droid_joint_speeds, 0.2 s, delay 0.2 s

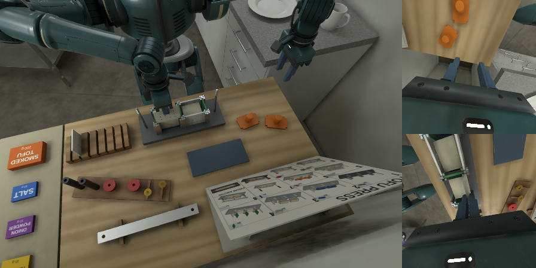R joints 123 22 -113 100 -61 76 -21, 427 -59 153, 1 0 -100, 100 0 1, 4. L joints 129 68 -115 106 -74 97 -53, 410 350 181, 0 1 -100, -100 0 0, 42. Torso joints 393. Base. Camera 794 -44 669, -44 12 -89, 28 96 -1

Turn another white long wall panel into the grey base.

[-0.03, 0.00, -0.02, 0.02, -0.03, -0.03, 0.02, 1.00, 0.00, 0.00, 0.00, 0.00, 0.00, 0.00, 0.00, 0.61, 0.000, 0.000, 0.000, 0.00]
